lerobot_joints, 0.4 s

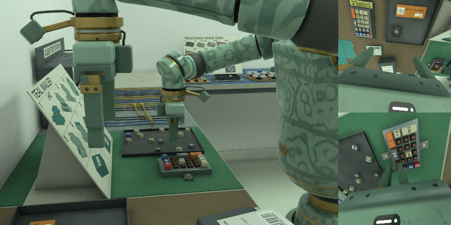R joints 80 19 -78 102 114 -123 -61, 453 -41 69, 0 -1 -100, -6 100 -1, 18. L joints 119 49 -97 71 142 -124 65, 575 385 256, 0 0 -100, 0 -100 0, 110. Torso joints 268. Base. Camera 495 866 408, -3 -96 -27, -100 3 0
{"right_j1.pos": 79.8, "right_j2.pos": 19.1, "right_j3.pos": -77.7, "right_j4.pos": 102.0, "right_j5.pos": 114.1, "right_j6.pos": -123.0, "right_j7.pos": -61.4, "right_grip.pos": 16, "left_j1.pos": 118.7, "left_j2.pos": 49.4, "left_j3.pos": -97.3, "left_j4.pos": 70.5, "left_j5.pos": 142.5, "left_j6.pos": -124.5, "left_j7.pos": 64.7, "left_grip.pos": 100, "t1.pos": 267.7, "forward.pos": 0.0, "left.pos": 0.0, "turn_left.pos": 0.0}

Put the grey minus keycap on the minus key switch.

{"right_j1.pos": 78.0, "right_j2.pos": 17.6, "right_j3.pos": -77.4, "right_j4.pos": 100.7, "right_j5.pos": 111.5, "right_j6.pos": -122.5, "right_j7.pos": -64.4, "right_grip.pos": 12, "left_j1.pos": 118.7, "left_j2.pos": 49.4, "left_j3.pos": -97.3, "left_j4.pos": 70.5, "left_j5.pos": 142.5, "left_j6.pos": -124.5, "left_j7.pos": 64.7, "left_grip.pos": 100, "t1.pos": 267.7, "forward.pos": 0.0, "left.pos": 0.0, "turn_left.pos": 0.0}
